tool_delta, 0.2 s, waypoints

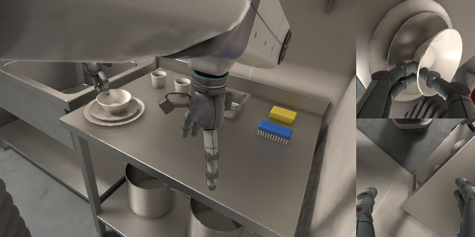R 59 325 360, 0 100 0, -22 0 98, 126, tips 0 -75 146, 12 74 147, -12 74 147. L -285 497 909, 40 81 -43, 55 -59 -59, 2, tips 0 15 145, 12 -4 146, -12 -4 146. Camera 560, 3 56 83, 100 -5 0

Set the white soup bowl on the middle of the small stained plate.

R500500500500500500500 L500500500500500500502t500501500i500498500m500498500
